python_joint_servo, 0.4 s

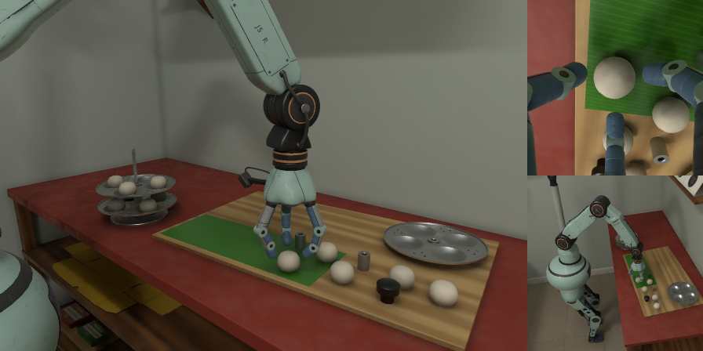R joints 22 39 106 3 31 -8, 445 -182 56, -1 0 -100, 96 -28 -1, 53, tips 0 -35 146, 30 17 146, -30 17 146. Torso joints 312. Base. Camera -65 -573 362, 72 64 -26, 66 -75 -1
arm.servo_j([0.377, 0.677, 1.850, 0.055, 0.544, -0.137])
arm.gripper.move(0.053)
arm.move_thumb(0.000, -0.035, 0.146)
arm.move_index(0.030, 0.017, 0.146)
arm.move_middle(-0.030, 0.017, 0.146)
torso.move(0.312)
base.move(0.000, 0.000, 0.000)

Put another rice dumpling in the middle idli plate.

arm.servo_j([0.377, 0.716, 1.852, 0.064, 0.496, -0.145])
arm.gripper.move(0.045)
arm.move_thumb(0.000, -0.032, 0.146)
arm.move_index(0.027, 0.015, 0.146)
arm.move_middle(-0.027, 0.015, 0.146)
